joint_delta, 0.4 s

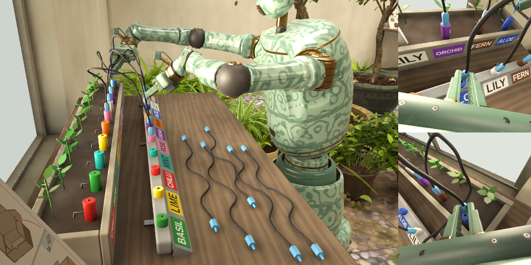R joints 115 40 -88 59 138 -64 -22, 779 -227 142, 49 60 -63, 77 -64 -1, 13. L joints 112 25 -90 106 68 -72 83, 648 -14 92, 67 -38 -63, -50 -87 0, 13. Torso joints 137. Base. Camera 689 1225 437, -17 -91 -37, -98 18 1

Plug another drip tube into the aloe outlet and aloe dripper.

R498507498517496505509487 L496503499504494501502487 B500500500
